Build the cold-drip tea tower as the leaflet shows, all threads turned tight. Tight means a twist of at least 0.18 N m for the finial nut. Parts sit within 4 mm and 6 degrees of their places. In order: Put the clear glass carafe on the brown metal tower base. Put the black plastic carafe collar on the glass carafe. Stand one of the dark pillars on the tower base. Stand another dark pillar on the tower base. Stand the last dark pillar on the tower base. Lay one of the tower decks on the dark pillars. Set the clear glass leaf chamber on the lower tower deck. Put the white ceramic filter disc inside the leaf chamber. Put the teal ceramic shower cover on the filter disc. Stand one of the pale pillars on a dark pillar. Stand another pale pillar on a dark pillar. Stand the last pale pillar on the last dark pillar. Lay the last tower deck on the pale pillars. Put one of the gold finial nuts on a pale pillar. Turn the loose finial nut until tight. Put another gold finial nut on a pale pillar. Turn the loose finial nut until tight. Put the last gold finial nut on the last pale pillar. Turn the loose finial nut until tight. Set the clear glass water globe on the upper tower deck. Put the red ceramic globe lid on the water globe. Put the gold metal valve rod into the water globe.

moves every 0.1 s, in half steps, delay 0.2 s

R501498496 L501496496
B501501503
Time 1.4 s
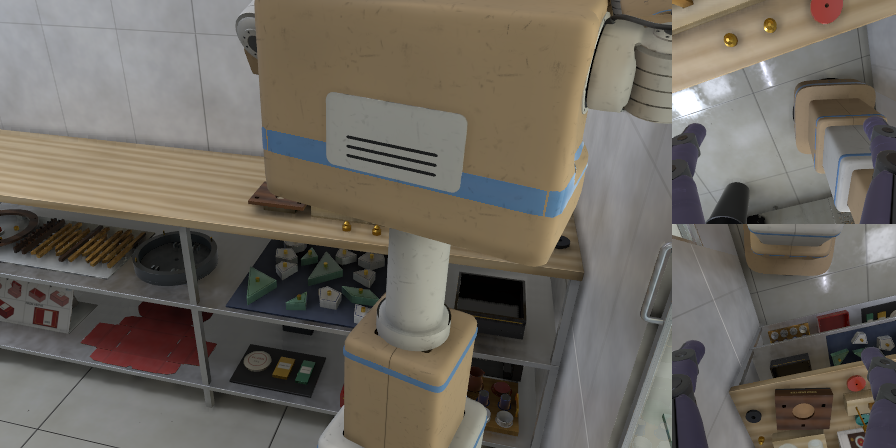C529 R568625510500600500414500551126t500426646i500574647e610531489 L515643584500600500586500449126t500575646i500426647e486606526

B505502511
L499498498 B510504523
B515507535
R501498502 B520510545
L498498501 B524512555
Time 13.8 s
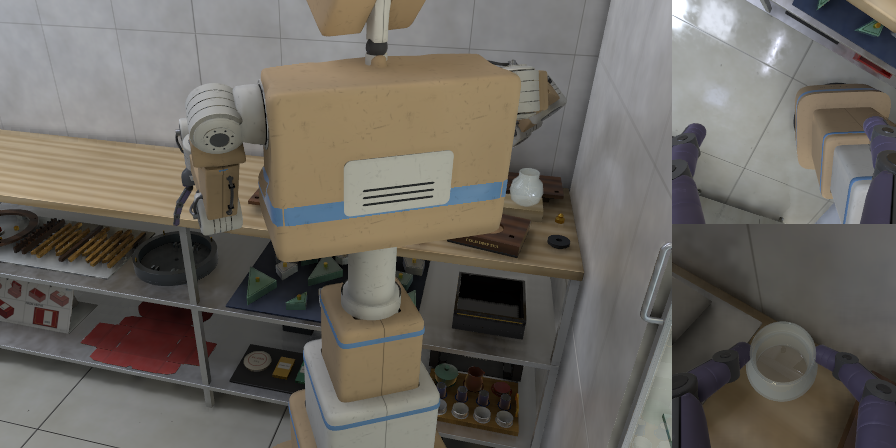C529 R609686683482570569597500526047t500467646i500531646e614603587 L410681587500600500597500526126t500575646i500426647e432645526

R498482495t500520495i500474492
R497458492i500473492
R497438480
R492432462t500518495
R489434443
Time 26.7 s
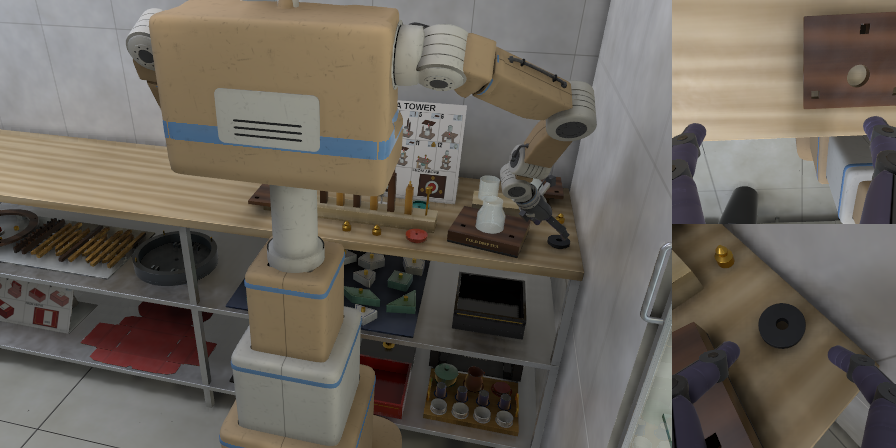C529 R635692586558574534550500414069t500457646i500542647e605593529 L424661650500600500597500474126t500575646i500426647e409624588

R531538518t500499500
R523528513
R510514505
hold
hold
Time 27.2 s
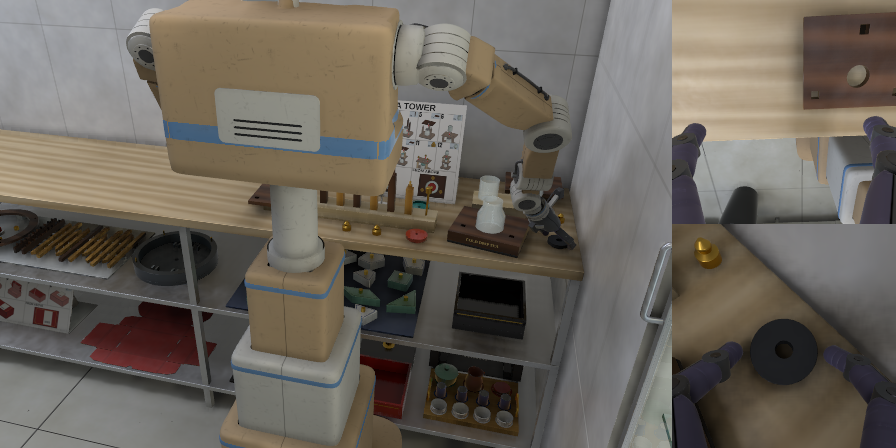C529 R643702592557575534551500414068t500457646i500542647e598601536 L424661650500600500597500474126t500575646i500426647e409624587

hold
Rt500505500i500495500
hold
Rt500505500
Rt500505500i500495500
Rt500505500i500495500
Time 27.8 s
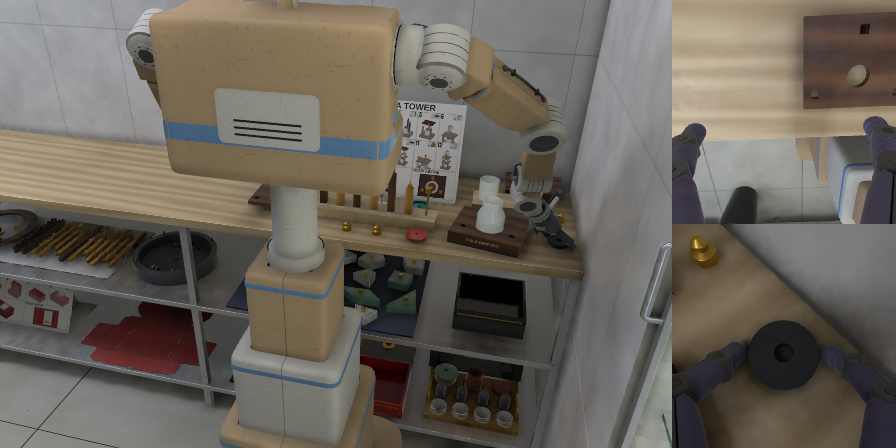C529 R643702592557574534551500414058t500463646i500537647e598601536 L424661650500600500597500474126t500575646i500426647e409624587

Rt500505500i500495500
Rt500501500i500495500
Rt500504499i500493498
Rt500509498i500485497
Rt500515497i500480495
R498492498
R498472500t500515497i500480495
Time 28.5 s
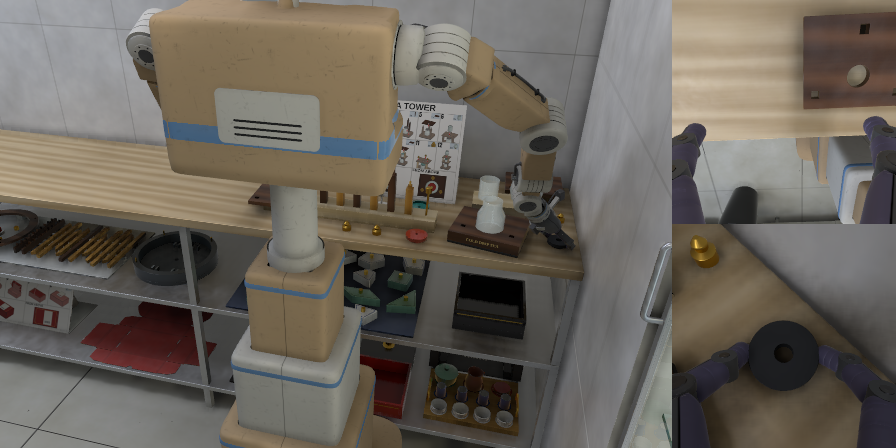C529 R643702592557574534551500414051t500466646i500533646e598601536 L424661650500600500597500474126t500575646i500426647e409624587

R494448500i500479495
R486432501502496500500
R478426501500494500500
R468414506500490500500
R456404508500488500500
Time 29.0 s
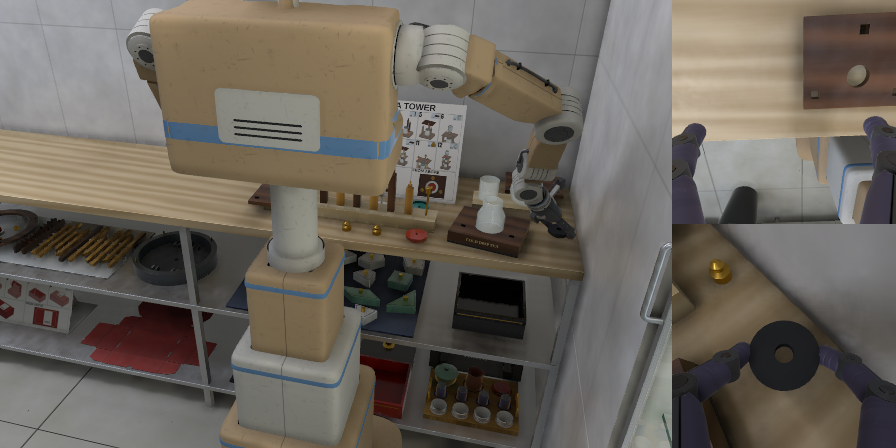C529 R641690592557574535553500415050t500466646i500533646e605591531 L424661650500600500597500474126t500575646i500426647e409624587

R444404511500488500500
R435412513500486500500
R421430516500486500500
R407448519500486500500
R397470523500486500500
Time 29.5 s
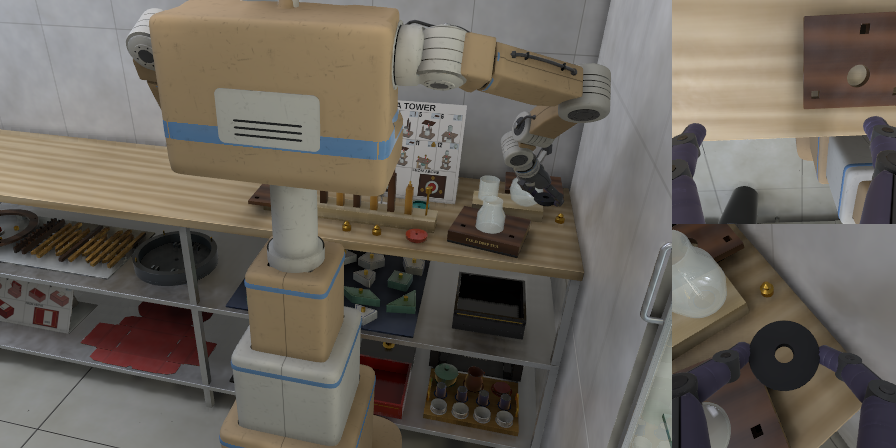C529 R626668595552574542562500422050t500466646i500533646e611580523 L424661650500600500597500474126t500575646i500426647e409624588

R395488523500488500500
R407504519500490500500
R421512516500490500500
R450524508
R474530503
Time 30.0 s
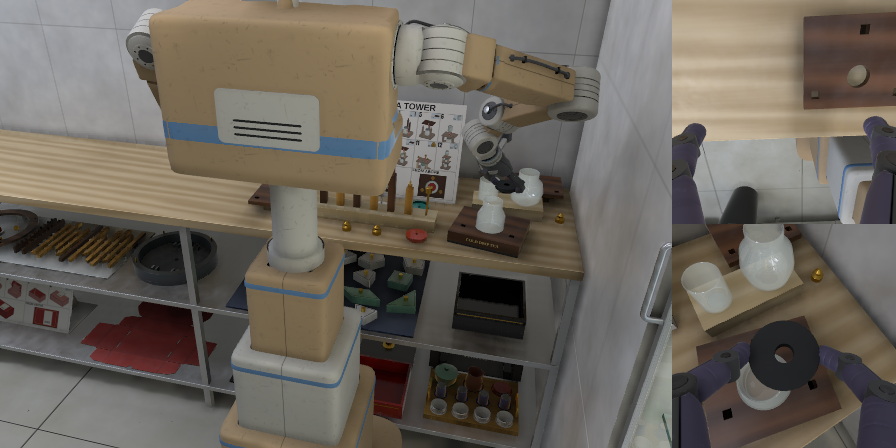C529 R602666601547574547570500429050t500466646i500533646e608585532 L424661650500600500597500474126t500575646i500426647e409624588

R492520500
hold
hold
hold
R498500498
R496504498
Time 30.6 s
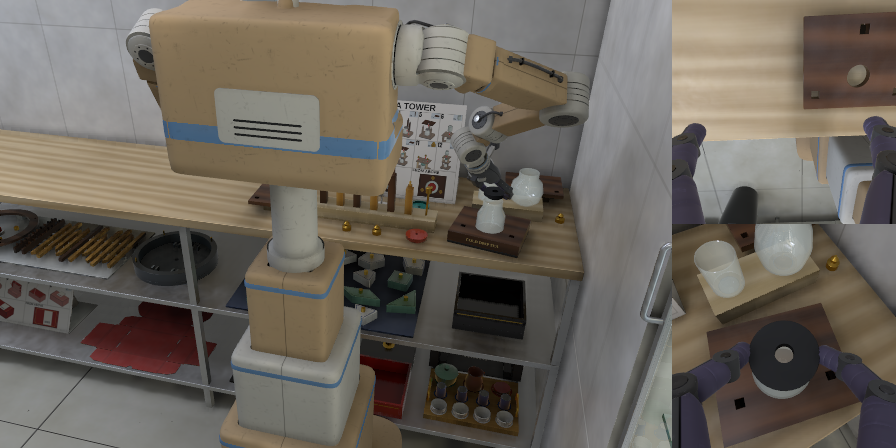C529 R598671602547574548571500429050t500466646i500533646e606587534 L424661650500600500597500474126t500575646i500426647e409624587

R496508498
R496510498
R498508498
R498508498
R498508498
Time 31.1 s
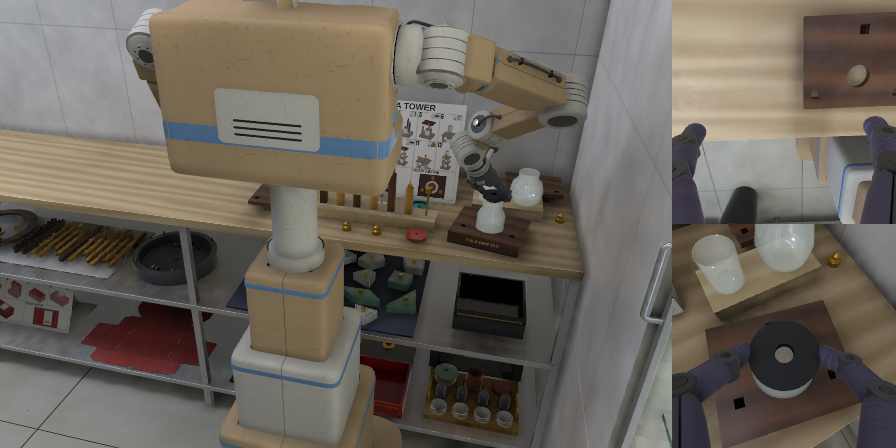C529 R598673602547574548571501429050t500466646i500533646e605588535 L424661650500600500597500474126t500575646i500426647e409624587

R498508498
R500508498
hold
R498496498
hold
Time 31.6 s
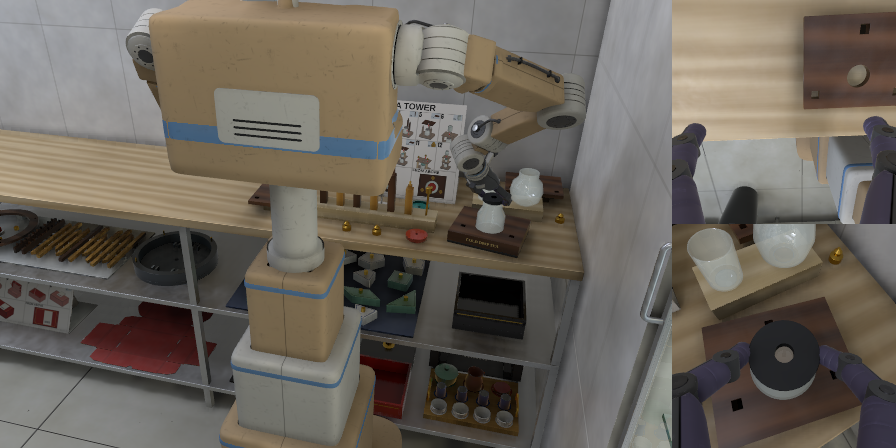C529 R598675602547574548571500429050t500466646i500533646e605589536 L424661650500600500597500474126t500575646i500426647e409624587

R498498498
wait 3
Rt500512497i500482496
Rt500505499i500493499
Rt500499500i500501500
Rt500497500i500503500
Rt500495500i500504500
Rt500490500i500509500
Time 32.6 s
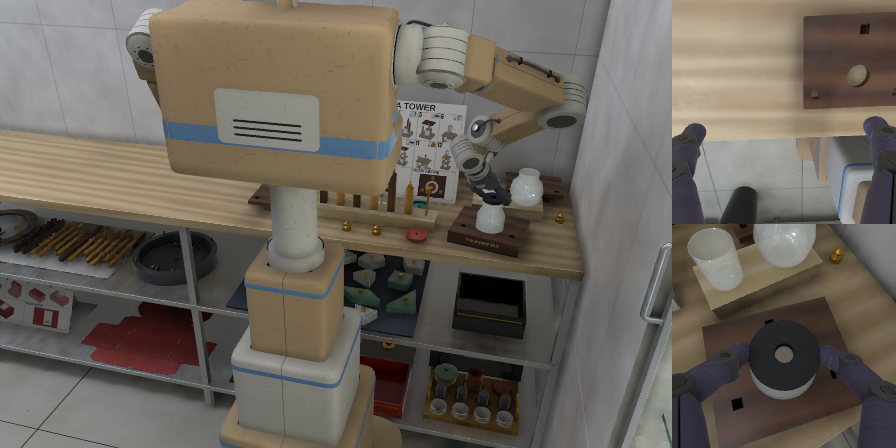C529 R598675602547574548571500430054t500464646i500535646e605588536 L424661650500600500597500474126t500575646i500426647e409624587

Rt500492500
Rt500495500i500506500
Rt500499500i500502500
R498496498
hold
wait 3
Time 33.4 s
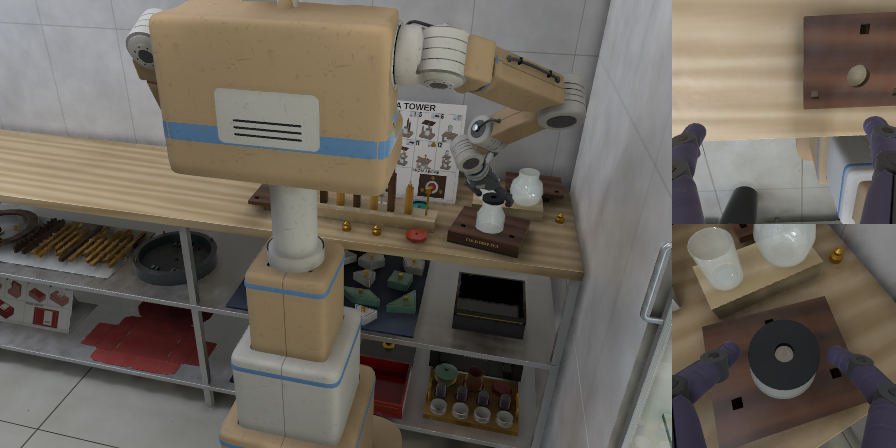C529 R598675602547574548571501430071t500456646i500543647e605588536 L424661650500600500597500474126t500575646i500426647e409624587

R498496498
R492486492
R483474483
R475464473
R473458471
R475458475
R479464479
